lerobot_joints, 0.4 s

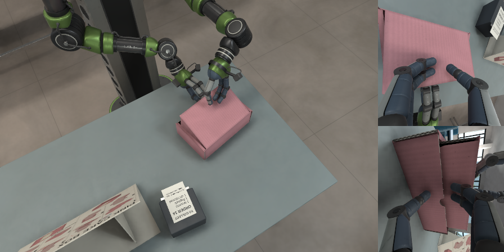R joints -54 -11 87 -35 -56 67, 454 19 77, 97 3 -22, 22 0 97, 39, tips 0 -29 145, 12 27 147, -12 27 147. L joints -8 0 97 63 -74 91, 518 14 151, 25 -40 -88, 2 -91 42, 20, tips 0 19 146, 12 -17 146, -12 -18 147. Torso joints 728. Base. Camera 927 -395 1004, -40 28 -87, 64 77 -4
{"right_j1.pos": -53.8, "right_j2.pos": -10.9, "right_j3.pos": 87.0, "right_j4.pos": -34.8, "right_j5.pos": -56.4, "right_j6.pos": 67.0, "right_grip.pos": 31, "right_thumb_x.pos": 0.0, "right_thumb_y.pos": -29.3, "right_thumb_z.pos": 145.3, "right_index_x.pos": 11.5, "right_index_y.pos": 26.6, "right_index_z.pos": 146.9, "right_middle_x.pos": -11.5, "right_middle_y.pos": 26.6, "right_middle_z.pos": 146.9, "left_j1.pos": -8.0, "left_j2.pos": 0.0, "left_j3.pos": 96.8, "left_j4.pos": 62.8, "left_j5.pos": -73.8, "left_j6.pos": 91.0, "left_grip.pos": 16, "left_thumb_x.pos": 0.0, "left_thumb_y.pos": 19.0, "left_thumb_z.pos": 145.5, "left_index_x.pos": 11.5, "left_index_y.pos": -17.3, "left_index_z.pos": 146.3, "left_middle_x.pos": -11.5, "left_middle_y.pos": -18.3, "left_middle_z.pos": 146.5, "t1.pos": 728.0, "forward.pos": 0.0, "left.pos": 0.0, "turn_left.pos": 0.0}

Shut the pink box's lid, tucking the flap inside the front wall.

{"right_j1.pos": -55.1, "right_j2.pos": -12.1, "right_j3.pos": 89.2, "right_j4.pos": -34.7, "right_j5.pos": -57.9, "right_j6.pos": 67.5, "right_grip.pos": 32, "right_thumb_x.pos": 0.0, "right_thumb_y.pos": -28.8, "right_thumb_z.pos": 144.8, "right_index_x.pos": 11.5, "right_index_y.pos": 28.6, "right_index_z.pos": 146.7, "right_middle_x.pos": -11.5, "right_middle_y.pos": 28.6, "right_middle_z.pos": 146.9, "left_j1.pos": -8.3, "left_j2.pos": -1.1, "left_j3.pos": 96.1, "left_j4.pos": 63.4, "left_j5.pos": -71.9, "left_j6.pos": 88.8, "left_grip.pos": 17, "left_thumb_x.pos": 0.0, "left_thumb_y.pos": 19.1, "left_thumb_z.pos": 145.5, "left_index_x.pos": 11.5, "left_index_y.pos": -17.7, "left_index_z.pos": 145.9, "left_middle_x.pos": -11.5, "left_middle_y.pos": -20.2, "left_middle_z.pos": 147.4, "t1.pos": 728.0, "forward.pos": 0.1, "left.pos": -0.1, "turn_left.pos": 0.0}
